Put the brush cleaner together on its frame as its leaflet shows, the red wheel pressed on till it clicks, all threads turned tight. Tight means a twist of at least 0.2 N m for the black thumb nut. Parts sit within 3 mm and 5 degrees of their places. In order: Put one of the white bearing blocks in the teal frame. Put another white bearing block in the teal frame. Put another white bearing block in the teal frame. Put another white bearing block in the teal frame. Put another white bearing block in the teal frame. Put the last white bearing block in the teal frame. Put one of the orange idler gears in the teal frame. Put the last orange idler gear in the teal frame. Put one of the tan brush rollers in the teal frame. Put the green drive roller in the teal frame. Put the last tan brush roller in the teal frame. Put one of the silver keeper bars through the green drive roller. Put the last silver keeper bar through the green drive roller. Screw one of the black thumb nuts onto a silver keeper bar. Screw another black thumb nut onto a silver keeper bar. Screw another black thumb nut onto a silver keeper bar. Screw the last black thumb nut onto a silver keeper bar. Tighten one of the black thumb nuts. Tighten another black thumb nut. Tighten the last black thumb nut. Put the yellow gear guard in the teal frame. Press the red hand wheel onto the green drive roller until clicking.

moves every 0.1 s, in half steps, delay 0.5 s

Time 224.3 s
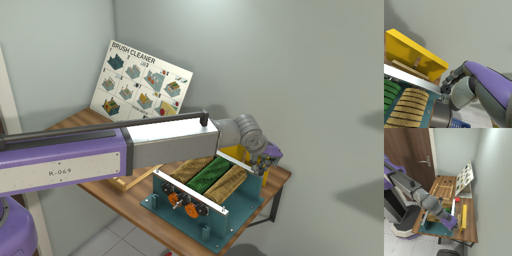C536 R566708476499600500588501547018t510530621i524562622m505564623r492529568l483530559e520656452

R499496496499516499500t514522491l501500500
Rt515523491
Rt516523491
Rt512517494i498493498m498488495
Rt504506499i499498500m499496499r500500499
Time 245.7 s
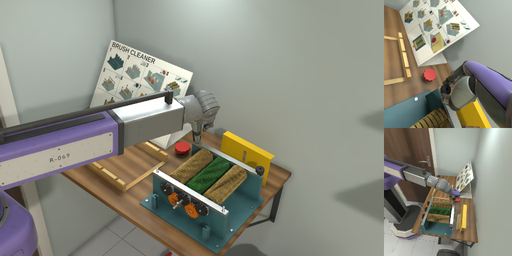C536 R518708514499600500521500598018t512530622i523562622m507564623r492529571l484530561e494655471

R501496496499582499500t514521492r500500497
R501496499500544497500t515520493m500489496r500500497
hold
Rm498488495r500501498l501500500
R501496496499502501500t513522492
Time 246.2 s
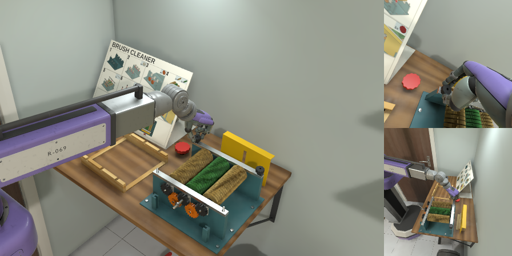C536 R518708514499600501588500547017t508531621i525562623m506565623r492528566l483530558e477655481

Rt513523491
Rt513526489i497487497m500486494
R500498497500508500500t513528488i497486496m500485494
R500498497500544500500
R500498497500586500500t513527488m499486494
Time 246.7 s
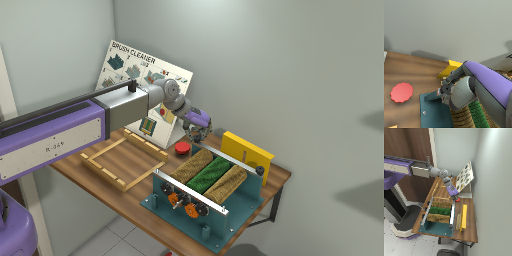C536 R518708514501600500598499521018t511530622i525562623m506564623r492529564l483531556e475656486

R500498497500608500500t514525489i496487496
R499498499500606500500t515523490m500489495
R500498497499572501500t511524490
R499498493499532501500t505524490m500484493
R494496492499508501500t493520491
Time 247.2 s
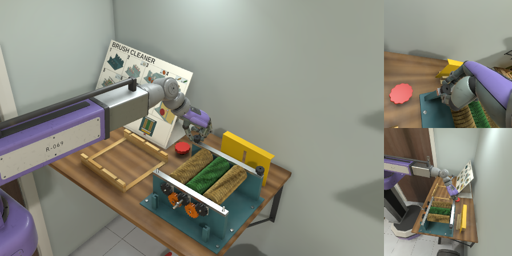C536 R518708514500600500600500503018t512530622i526562623m506564623r492529564l483531556e474656492

R493496490t491515493m499486494
Rt491514494i498492498
Rt493511495i498494498m499488495r499500500l500500502
Rt491500499i499502500m499496498r499500503l500500505
Rt491488503i501512501m500504500r499502510l500501511
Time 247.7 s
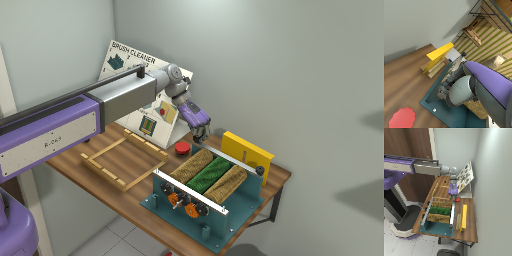C536 R519708515501600501584500446005t528540618i524558622m507564623r492529564l483531556e478655506

Rt491483503i501513501m500507500r500501508l500501508
Rt489483503i500511500m500507500
Rt488489501i500505500r500501503l500500502
Rt495497500i500501500m500501500r500501503l500500502
Rt499501500l500500502
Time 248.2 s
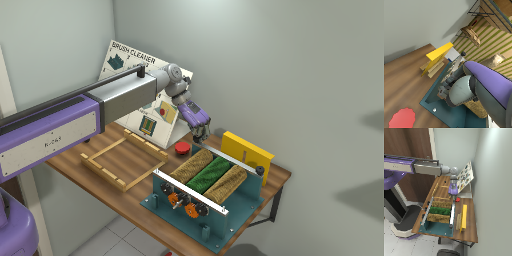C536 R519708515501600500584499445009t526538619i523560622m506565623r492529567l483531559e478655506

R499498499500482500500t502503500r500501502l500501505
R499498499500450500500
R499498499500422500500l500501502
R499498499500412500500l500501501
R499498499503410500500
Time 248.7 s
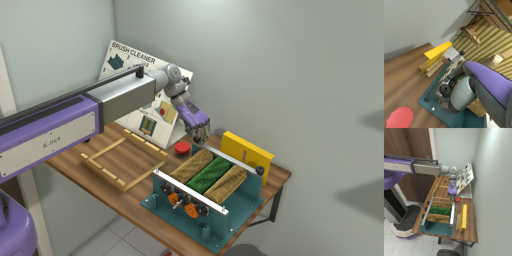C536 R519708513500600500584500445037t513520622i524572623m506572623r492531576l483531567e478656506

R500498497503412500500l500500501
R501496496503414500500
R500496497503412500500
R500496497503430500500
R500496497504464499500
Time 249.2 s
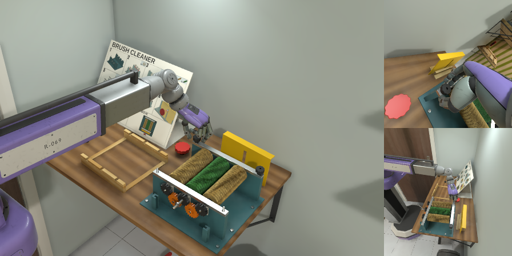C536 R518708514500600499600500495034t515523622i524572623m506572623r492532578l482532570e474655491

R501498499
hold
R500498497500500500500
Rt500502500i500499500m500499500
Rt500505500i500496500m500495500
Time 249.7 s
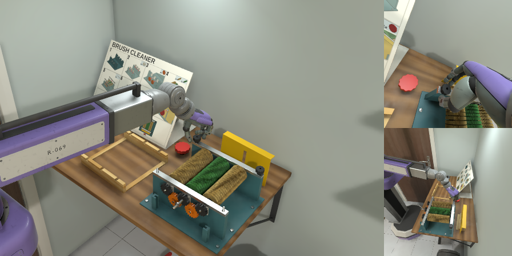C536 R518708514500600499581501558034t515523622i524572623m506572623r492532578l482532570e480655477

Rt500509500i500492500m500492500
Rt500505500i500490500m500495500
Rt500504500i500495500m500495500
Rt500502499i499500500m500499500
Rt501514495i498495498m500493497r500499497l500500499
Rt503526489i498488496m499488494r500499496l501499496
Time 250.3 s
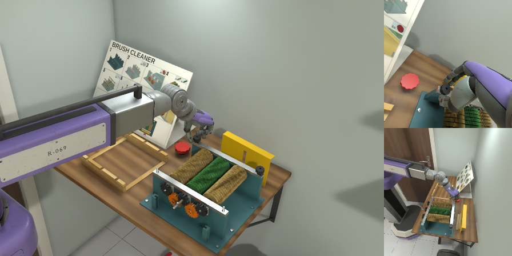C536 R518708514500600500580500560028t515526622i524570623m506569623r492532578l482532570e480655477

R500500500500506500500t504532485i498483495m499483493r500499496
R500498500500534500500m499484493r500499496l502499496
R501498499500564500500r500499496l502500496
R501498499500582500500r500499496l502500496
R501498499500588500500r500499496l501499496
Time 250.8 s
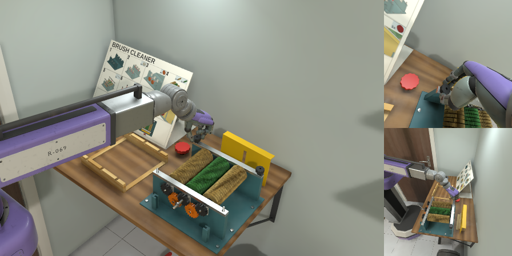C536 R518708514500600500580500560020t515530622i523565623m506565623r492531577l482532570e480655477

R501498496499588499500t510529487i497487496r500499496l500499496
R503498494499590499500t514527488i497489497r500499496
R500498494499590501500t516525490i496490497m500485494r500499496l500500498
R499496499500584500500t517523490m500489495r500499496l500501498
R500496503500554500500t518521491m500493497r500500496
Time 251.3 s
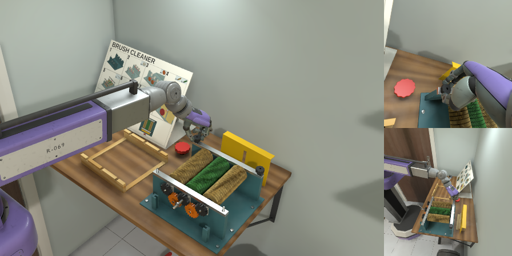C536 R518708514500600500598500520016t509532621i525562622m506565623r492530572l484531563e475655488

Rt518518492m500496498l500501499
R501498504t519517494i498489497m500497499r500500497
Rt519516494
Rm500498499l501500500
Rt509508498i498494499m500499500r500500499
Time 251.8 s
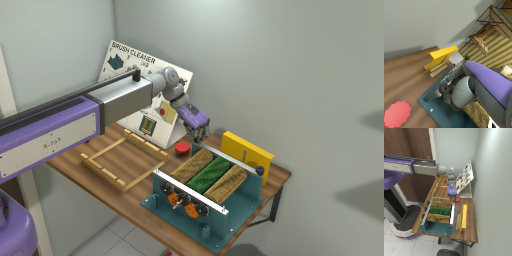C536 R518708513501600500586500449012t506534620i524563623m506560621r492528567l483530558e477656504

R503498506500500500500t499500500i499500500m500500499r500500501l500500501
Rm500501500l500500501
R500498506501500501500t501500500i500501500
Rt502500500m500501500
R500498503t502499500i500501500m500501500
Rt503495500i500505500m500504500
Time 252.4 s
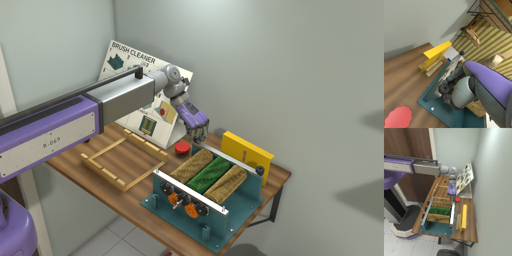C536 R518708513501600499584499445014t505533620i524565623m506560621r492528564l483531556e477656505

Rt507489501i500508500m500511501r499501505l499501504
Rt510489501m500513501l500500506
Rt507494501i500503500m500508501l500501510
Rt503499501m500501501r500502507l500500506
Rt501501500r500502507l500501504
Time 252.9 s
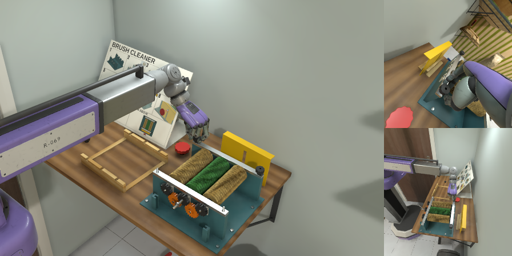C536 R519708513500600500584500445020t505530620i524567623m506564621r492528565l483531557e478656506

R500486497i500499500r500501503l500501502
R500462497r500501502l500501504
R482452507500490500500
R452464523503474500500l500500503
R424488540506456500500
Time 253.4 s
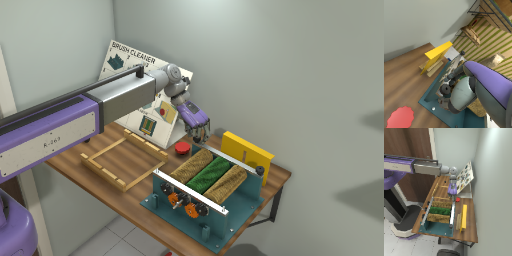C536 R519708514500600500584500445037t514521622i524574623m506574623r492531575l482532566e478656506

R405508549504444501500
R400520555503438503500
R400528555501436501500
R401532554503434500500
R401536554501434499500
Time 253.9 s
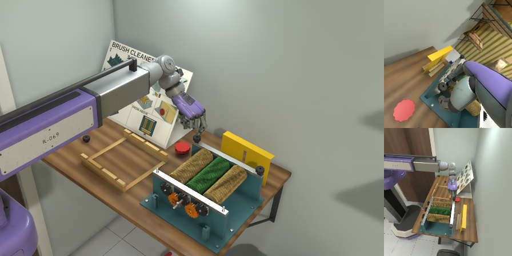C536 R510701518500600502592501460036t515522622i524573623m506574623r492532578l482532570e469649504

R402542552501438499500
R405546552501442499500
R419548544499450499500
R442544533499462499500
R465536518500476500500
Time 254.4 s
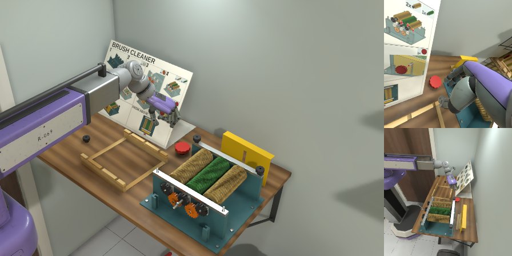C536 R485708532499600501599501514036t515522622i524573623m506574623r492532578l482532570e447655502

R484518507501488501500
hold
R501498499
hold
hold
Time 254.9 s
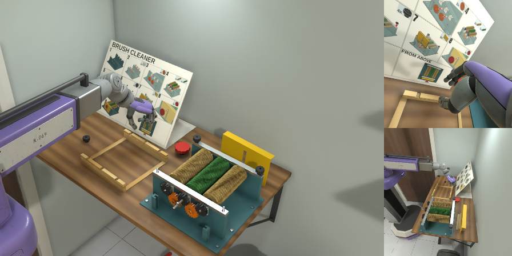C536 R468719543501600500587499550036t515522622i524573623m506574623r492532578l482532570e436665502

hold
R503498497
hold
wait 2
B497502500
B489510500
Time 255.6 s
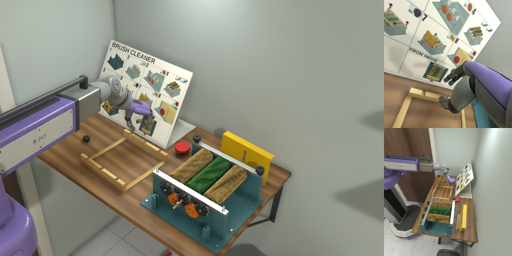C536 R467720543500600500586500551036t515522622i524573623m506574623r492532578l482532570e436665502

B478519500
B468528500
B462532500
B460534500
B463532500
B470526499
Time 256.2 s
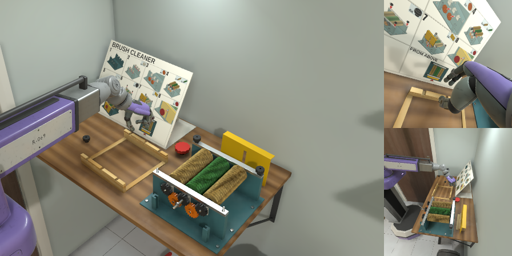C536 R464720542500600500586500551036t515522622i524573623m506574623r492532578l482532570e430665501

B480517499
hold
hold
hold
hold
